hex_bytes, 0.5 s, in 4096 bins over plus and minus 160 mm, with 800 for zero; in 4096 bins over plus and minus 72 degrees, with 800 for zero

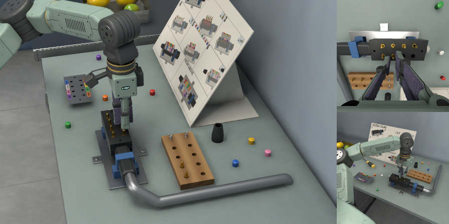R -103 815 1066, 0 100 0, -25 0 97, 12. Camera 905, 0 60 80, 100 0 0

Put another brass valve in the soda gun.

5044FD783800800800D79
